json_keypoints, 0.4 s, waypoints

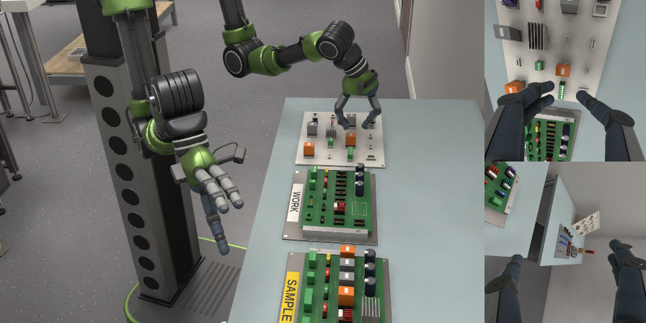R 460 -582 257, 67 -62 -41, 30 -28 91, 126, tips 0 -75 146, 12 74 147, -12 74 147. L 513 83 91, -6 -2 -100, 97 23 -6, 32, tips 0 25 145, 12 -24 147, -12 -24 146. Base. Camera 775 -1138 787, -37 75 -54, 91 40 -8
{"right": {"points": [379.6, -507.7, 306.3, 438.0, -561.8, 190.5, 481.5, -602.8, 323.8], "thumb": [0.0, -74.9, 145.6], "index": [11.5, 73.7, 146.7], "middle": [-11.5, 73.7, 146.7]}, "left": {"points": [520.3, 85.6, 210.5, 538.4, 89.3, 89.1, 487.5, 77.2, 92.4], "thumb": [0.0, 25.4, 145.3], "index": [11.5, -24.5, 146.7], "middle": [-11.5, -23.8, 146.1]}, "base": [0.0, 0.0, 0.000]}

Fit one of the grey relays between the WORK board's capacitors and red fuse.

{"right": {"points": [379.5, -507.2, 306.6, 437.8, -561.3, 190.8, 481.4, -602.3, 324.1], "index": [11.5, 73.6, 146.8], "middle": [-11.5, 73.6, 146.8]}, "left": {"points": [478.1, 212.3, 187.6, 498.4, 216.8, 66.5, 447.7, 205.2, 68.8], "thumb": [0.0, 25.5, 145.4], "index": [11.5, -24.8, 146.6], "middle": [-11.5, -23.9, 146.1]}}
